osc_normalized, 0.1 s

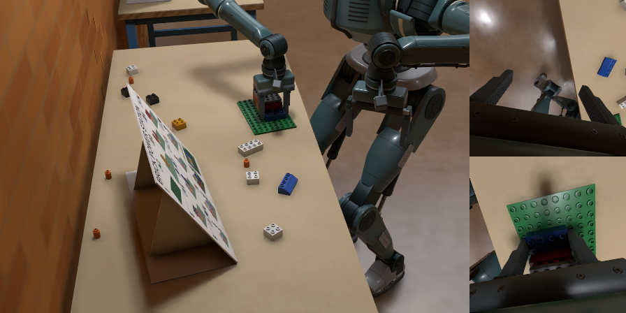R 313 -70 27, 1 1 -100, 94 -33 1, 62. L 370 379 199, 0 1 -100, 51 -86 -1, 110. Base. Camera 1271 1175 977, -45 -69 -58, -82 57 -4

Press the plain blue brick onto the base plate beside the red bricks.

[0.000, 0.000, 0.000, 0.000, 0.000, 0.000, 0.02, 0.000, 0.000, 0.000, 0.000, 0.000, 0.000, -1.00, 0.000, 0.000, 0.000]
